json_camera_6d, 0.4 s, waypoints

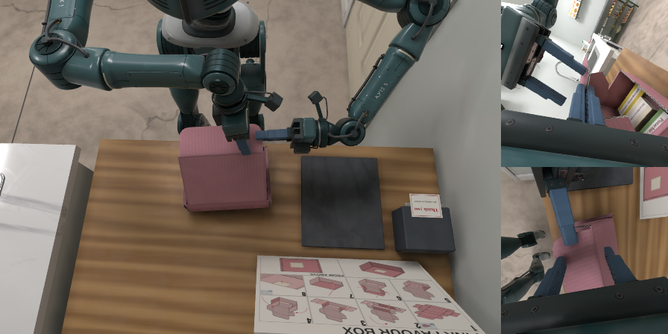R -12 -67 755, 18 47 87, 4 88 -48, 60. L 24 -73 782, -100 5 2, 2 15 99, 2. Base. Camera 920, -3 -32 -95
{"right": {"position": [-0.012, -0.067, 0.755], "rotation": [0.982, -0.126, -0.140, 0.044, 0.876, -0.480], "gripper": 0.060}, "left": {"position": [0.024, -0.073, 0.782], "rotation": [-0.045, -0.988, 0.147, 0.025, 0.146, 0.989], "gripper": 0.002}, "base": [0.000, 0.000, 0.000]}

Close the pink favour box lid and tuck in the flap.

{"right": {"position": [-0.013, -0.066, 0.756], "rotation": [0.982, -0.125, -0.143, 0.041, 0.875, -0.483], "gripper": 0.060}, "left": {"position": [0.023, -0.074, 0.782], "rotation": [-0.043, -0.988, 0.146, 0.026, 0.145, 0.989], "gripper": 0.018}, "base": [0.000, 0.000, 0.000]}
